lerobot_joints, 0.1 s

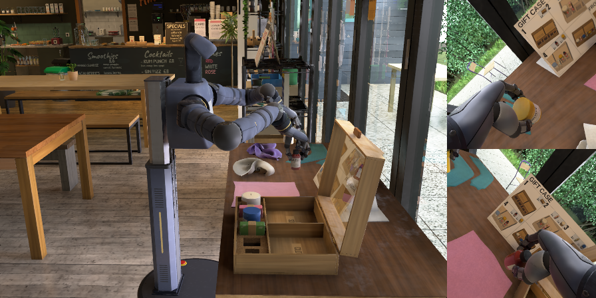R joints 87 64 -84 128 65 -67 47, 479 -190 184, 0 0 -100, 93 38 0, 31, tips 15 24 124, 23 70 125, 6 70 125, -10 43 56, -22 42 51. L joints 67 55 -61 132 53 -91 63, 469 181 183, 0 0 -100, -100 9 0, 43, tips 15 -18 124, 24 -76 125, 6 -76 125, -10 -43 56, -22 -42 51. Torso joints 683. Base. Camera 355 -1886 743, -9 95 -30, 100 9 -2
{"right_j1.pos": 87.2, "right_j2.pos": 63.6, "right_j3.pos": -83.5, "right_j4.pos": 127.8, "right_j5.pos": 65.1, "right_j6.pos": -67.1, "right_j7.pos": 46.5, "right_grip.pos": 32, "right_thumb_x.pos": 15.1, "right_thumb_y.pos": 23.9, "right_thumb_z.pos": 124.3, "right_index_x.pos": 23.0, "right_index_y.pos": 70.0, "right_index_z.pos": 125.1, "right_middle_x.pos": 6.2, "right_middle_y.pos": 70.1, "right_middle_z.pos": 125.1, "right_ring_x.pos": -10.0, "right_ring_y.pos": 42.7, "right_ring_z.pos": 55.5, "right_little_x.pos": -22.2, "right_little_y.pos": 42.1, "right_little_z.pos": 50.9, "left_j1.pos": 67.1, "left_j2.pos": 54.8, "left_j3.pos": -60.6, "left_j4.pos": 132.1, "left_j5.pos": 52.9, "left_j6.pos": -90.6, "left_j7.pos": 63.2, "left_grip.pos": 44, "left_thumb_x.pos": 15.2, "left_thumb_y.pos": -18.5, "left_thumb_z.pos": 124.0, "left_index_x.pos": 23.9, "left_index_y.pos": -76.4, "left_index_z.pos": 125.1, "left_middle_x.pos": 6.4, "left_middle_y.pos": -75.8, "left_middle_z.pos": 125.1, "left_ring_x.pos": -10.0, "left_ring_y.pos": -42.9, "left_ring_z.pos": 55.9, "left_little_x.pos": -21.8, "left_little_y.pos": -41.6, "left_little_z.pos": 50.6, "t1.pos": 682.9, "forward.pos": 0.0, "left.pos": 0.0, "turn_left.pos": 0.0}

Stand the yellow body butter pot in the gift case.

{"right_j1.pos": 87.2, "right_j2.pos": 63.8, "right_j3.pos": -83.5, "right_j4.pos": 127.8, "right_j5.pos": 65.2, "right_j6.pos": -67.0, "right_j7.pos": 46.4, "right_grip.pos": 17, "right_thumb_x.pos": 16.1, "right_thumb_y.pos": 37.1, "right_thumb_z.pos": 121.3, "right_index_x.pos": 22.1, "right_index_y.pos": 62.9, "right_index_z.pos": 123.4, "right_middle_x.pos": 6.1, "right_middle_y.pos": 64.3, "right_middle_z.pos": 123.4, "right_ring_x.pos": -10.1, "right_ring_y.pos": 42.5, "right_ring_z.pos": 55.6, "right_little_x.pos": -21.8, "right_little_y.pos": 42.1, "right_little_z.pos": 51.0, "left_j1.pos": 67.2, "left_j2.pos": 54.6, "left_j3.pos": -60.7, "left_j4.pos": 132.1, "left_j5.pos": 52.9, "left_j6.pos": -90.8, "left_j7.pos": 63.3, "left_grip.pos": 29, "left_thumb_x.pos": 16.1, "left_thumb_y.pos": -31.8, "left_thumb_z.pos": 122.2, "left_index_x.pos": 23.4, "left_index_y.pos": -68.4, "left_index_z.pos": 124.0, "left_middle_x.pos": 6.3, "left_middle_y.pos": -69.7, "left_middle_z.pos": 123.8, "left_ring_x.pos": -10.1, "left_ring_y.pos": -43.1, "left_ring_z.pos": 55.8, "left_little_x.pos": -21.4, "left_little_y.pos": -41.6, "left_little_z.pos": 50.6, "t1.pos": 683.0, "forward.pos": 0.0, "left.pos": 0.0, "turn_left.pos": -0.8}
